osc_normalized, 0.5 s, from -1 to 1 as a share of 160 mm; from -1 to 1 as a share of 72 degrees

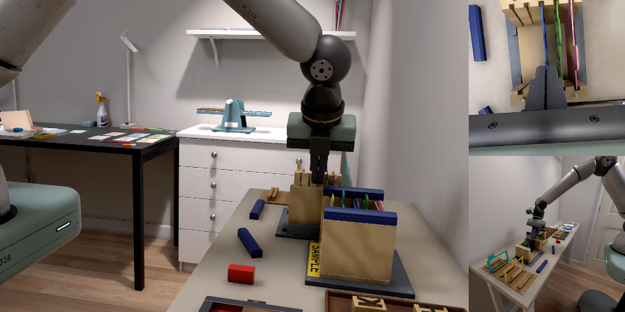R 575 252 109, 1 42 -91, 100 -1 1, 0. Base. Camera 571 -494 286, -20 96 -19, 98 21 3

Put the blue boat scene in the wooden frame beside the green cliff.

[-0.001, -0.003, -0.005, 0.002, 0.000, 0.000, 0.81, 0.000, 0.000, 0.000]
